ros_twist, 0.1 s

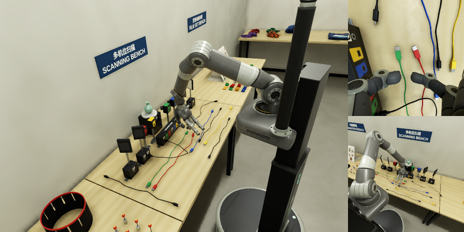R 560 83 74, -7 -10 -99, -100 -6 8, 18, tips 0 -22 158, 30 123 158, 0 19 160, -30 124 157. Base. Camera -272 1027 956, 60 -60 -52, -74 -67 -8

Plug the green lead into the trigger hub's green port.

twist: {linear: {x: 0.036, y: -0.011, z: -0.027}, angular: {x: 0.00, y: 0.01, z: -0.04}}
gripper: {position: 0.017}
thumb: {thumb_x: 0.000, thumb_y: 0.000, thumb_z: 0.000}
index: {index_x: 0.000, index_y: 0.000, index_z: 0.000}
middle: {middle_x: 0.000, middle_y: 0.000, middle_z: 0.000}
ring: {ring_x: 0.000, ring_y: 0.000, ring_z: 0.000}
cmd_vel: {linear: {x: 0.000, y: 0.000}, angular: {z: 0.00}}
